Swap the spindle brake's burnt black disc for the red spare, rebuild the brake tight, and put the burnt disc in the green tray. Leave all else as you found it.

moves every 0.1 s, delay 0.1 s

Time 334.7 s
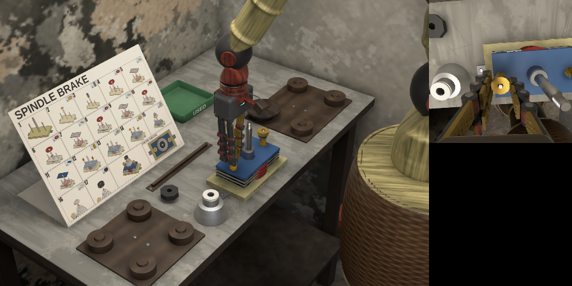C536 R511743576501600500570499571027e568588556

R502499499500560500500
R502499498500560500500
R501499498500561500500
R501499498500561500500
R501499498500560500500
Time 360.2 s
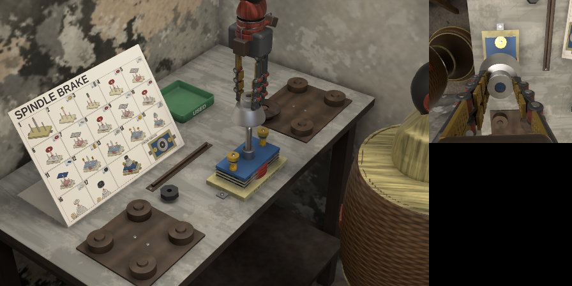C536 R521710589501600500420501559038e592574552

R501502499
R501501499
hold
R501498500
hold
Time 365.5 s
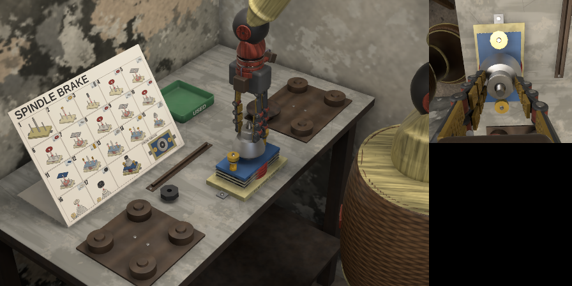C536 R521734589501600500420501559051e579582559

hold
R501492500
R501485499
R499475499
R496469497500500500507
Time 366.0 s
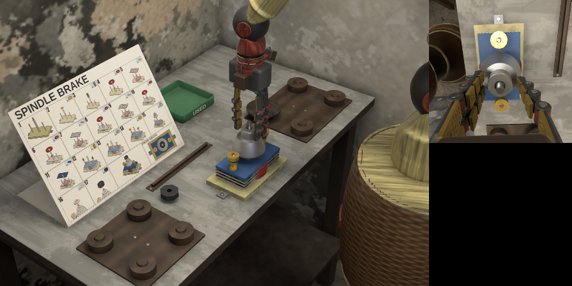C536 R521731589501600500420500559052e581581558

R485476492
R474490487500501500500
R463508483
R457519481499501500500
R456525480
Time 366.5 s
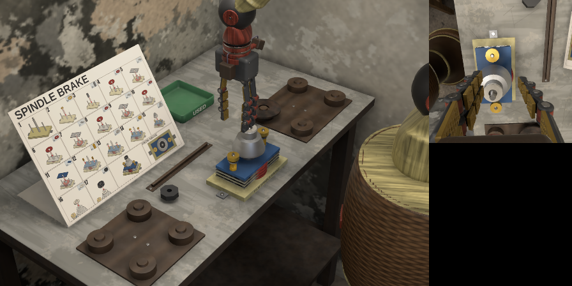C536 R511724584501600501420500560060e578580555

R456526479500501501500
R457526478
R457526479499501502500
R459527481499501502500
R462529483500501501500
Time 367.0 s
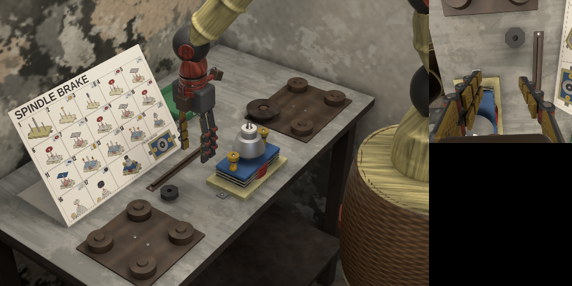C536 R487738572502600501421501561059e556593554

R470531486500501501500
R479532491
R490525496
R498516499
R501506501
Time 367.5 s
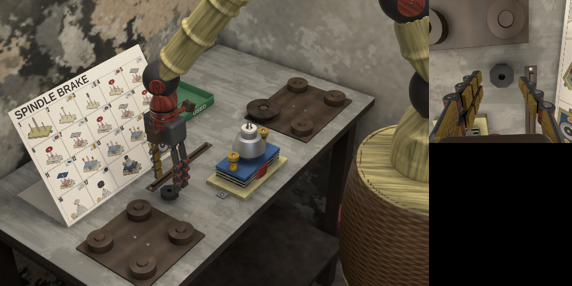C536 R472755565502600501422501562059e541606553

R502501501
hold
hold
R501502501
R501506501
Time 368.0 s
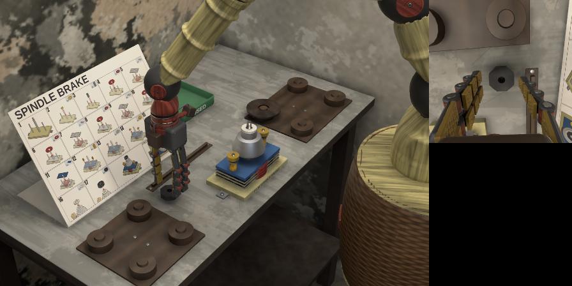C536 R472757565501600500422500562059e540608553

R502511501
R501513501
R501511501
R501507501
R502503501
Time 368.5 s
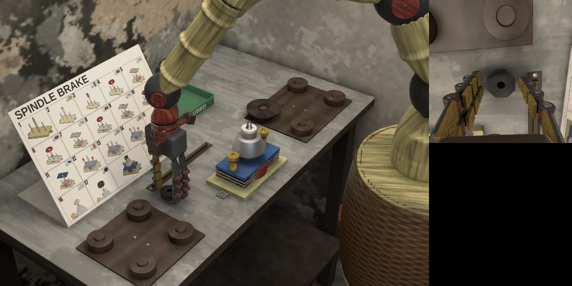C536 R472762565501600500422501562059e537611553

hold
hold
R501498501500500500474
hold
hold
R501498500
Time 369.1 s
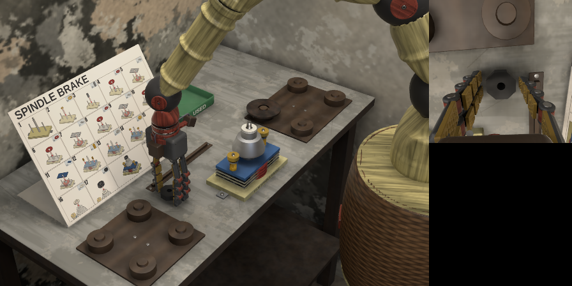C536 R472764565501600500422500562059e537612554

hold
hold
hold
hold
hold
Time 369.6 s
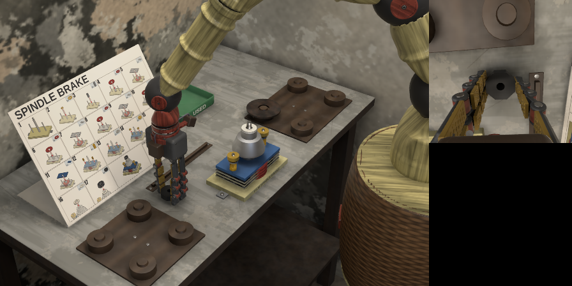C536 R472764565501600500422500562043e537612554

hold
hold
hold
R501493501
R501486501
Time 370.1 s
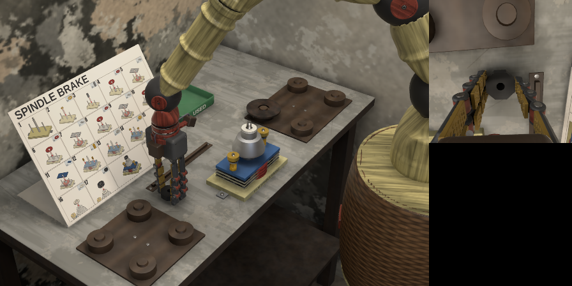C536 R472764565501600500422501562043e537612554

R501475501
R502468500
R503463501
R507464503
R512466506499497500500
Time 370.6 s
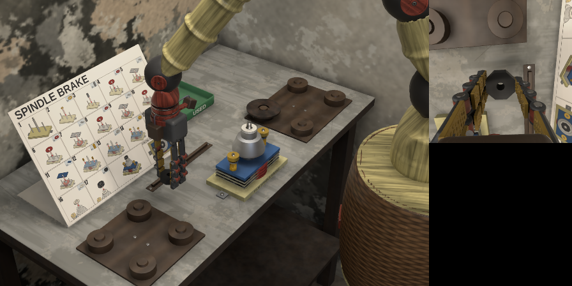C536 R473749565500600501422500562043e543604553

R518469509499491500500
R526472512500477500500
R534474516500464500500
R541475519500459499500
R545476521500460499500
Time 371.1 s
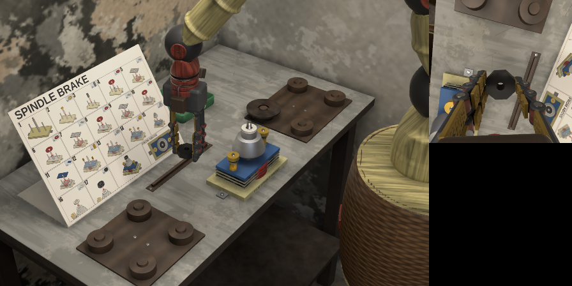C536 R488733573500600500402500520043e561589554

R547476521501460499500
R547477521501460499500
R545478520500459499500
R542481519500459499500
R533486515500464499500
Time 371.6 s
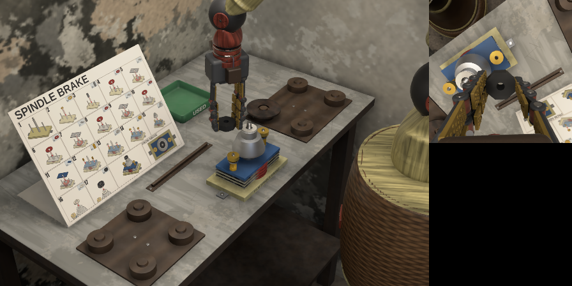C536 R509723583500600500411500455043e577581555

R524491511501472499500
R519496509501485499500
R518500508
R513503505
R505503502500500500500
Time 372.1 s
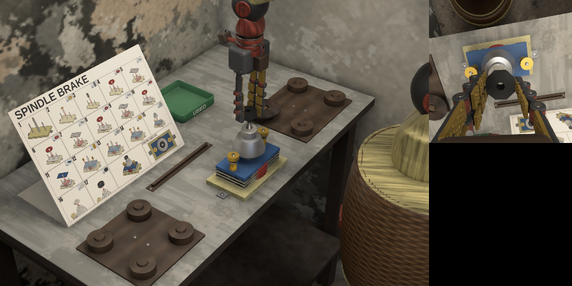C536 R521720589500600500431500428043e587577555

R501504500
R501504500
hold
hold
hold
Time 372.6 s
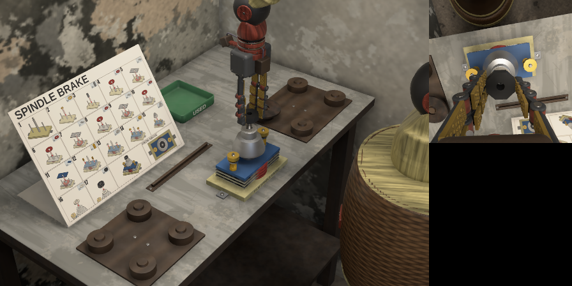C536 R521723589501600500431501428043e586578555

hold
R500499500
R500500500
R500502500
R501503500
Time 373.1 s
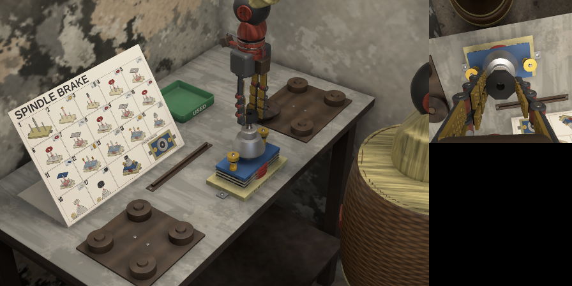C536 R521723589501600500431500428043e586578555

R501503500
R501503500
R501504500
R501503500
R501502500
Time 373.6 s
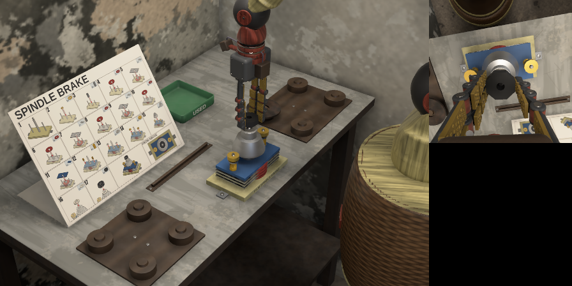C536 R521726589501600500431500428043e584579556

R501498500
hold
hold
hold
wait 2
R500499500500524500500
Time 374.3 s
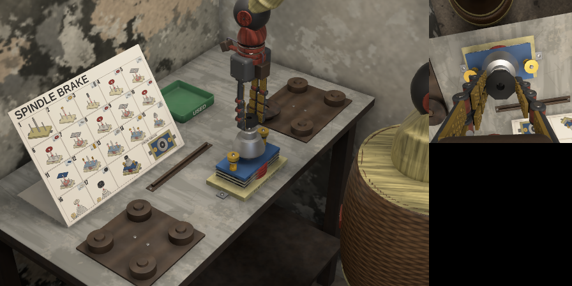C536 R521726589501600500431500428043e584579556

R500499500500549500500
R500499500500559500500
R500499500500560500500
R500499500500560500500
R500499500500560500500
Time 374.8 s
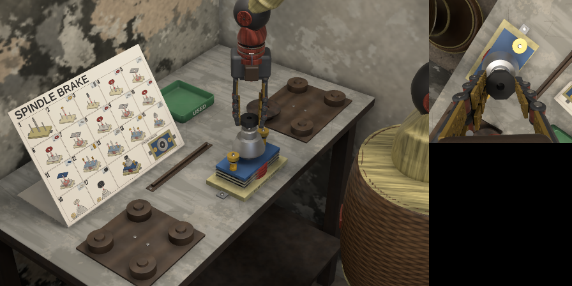C536 R521726589501600500402501520043e584579556

R500499500500560500500
R500499500500560500500
R500499500500560500500
R500499500500560500500
R500499500500560500500
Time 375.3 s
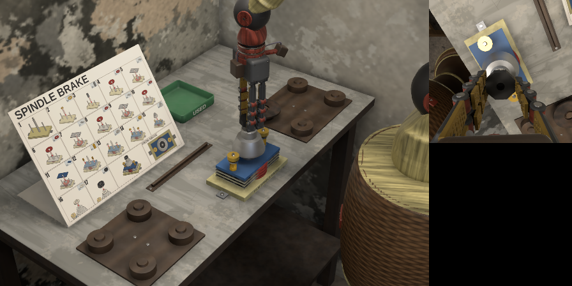C536 R521726589501600500463500593043e584579556

R500499501500560500500
R500499501500560500500
R500499501500560500500
R500499501500560500500
R500499501500560500500
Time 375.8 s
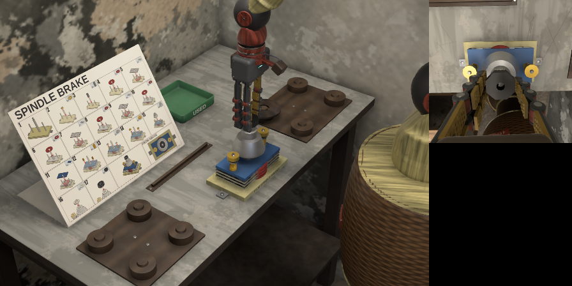C536 R521726589500600500566500575043e584579556

R500499501500560500500
R500499501500560500500
R500499501500560500500
R500499501500560500500
R501499501500560500500
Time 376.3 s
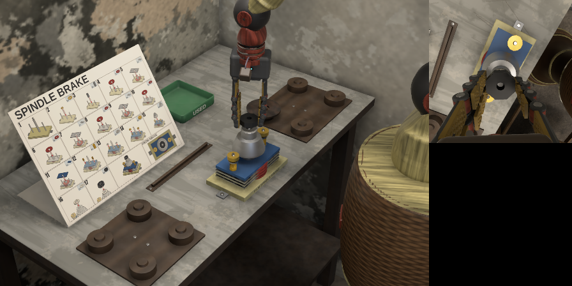C536 R521726589500600500593500464043e584579557

R501499501500560500500
R501499501500560500500
R501499501500560500516
R501499501500560500500
R501499500500552500500
